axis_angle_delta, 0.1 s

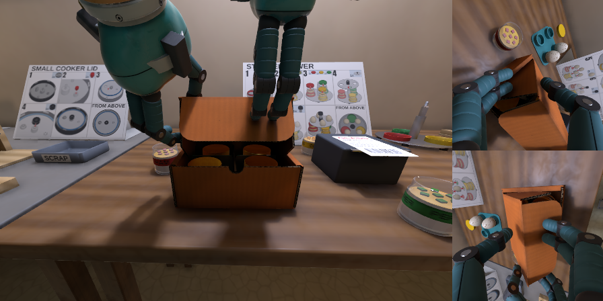R 439 -42 164, 41 0 -91, -91 -1 -41, 42, tips 0 -30 145, 12 29 146, -12 29 146. L 456 78 135, 71 0 -70, 60 -50 62, 40, tips 0 27 145, 12 -29 146, -12 -30 147. Base. Head 2 21. Camera 200 2 178, 93 3 -36, 3 -100 0

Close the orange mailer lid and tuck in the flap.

right position: 1.4 0.0 -1.5; rotation: -0.01 1.00 -0.02 1.8; gripper: 4.2; thumb: 0.0 -0.1 0.0; index: 0.0 0.0 0.0; middle: 0.0 0.1 0.0
left position: 0.0 0.0 0.0; rotation: -0.86 -0.49 0.14 0.1; gripper: 3.8; thumb: 0.0 0.0 0.0; index: 0.0 0.0 0.0; middle: 0.0 0.3 0.0
base: 0.0 0.0 0.0
